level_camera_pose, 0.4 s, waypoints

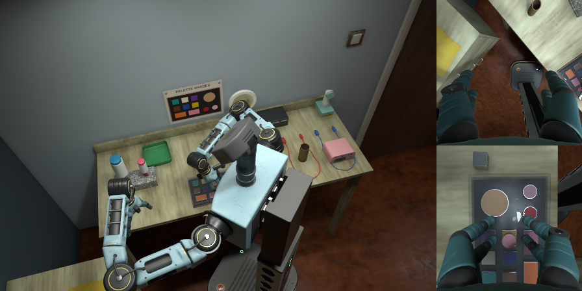R -77 1390 902, 36 93 10, 23 1 -97, 41, tips 19 -29 131, 19 29 131, -19 29 131, -19 -29 131. L -386 1192 620, 0 100 0, 52 0 85, 112, tips 19 66 131, 19 -66 131, -19 -66 131, -19 66 131. Base. Camera 1440, -4 78 63, 100 5 0
R481848476536593510523501403041t500500500i500500500m500500500r500500500 L403798405500600500552500585112t500500500i500500500m500500500r500500500 B500500500

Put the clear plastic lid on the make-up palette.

R481841476536593510523501403070t500486501i500514500m500514500r500486500
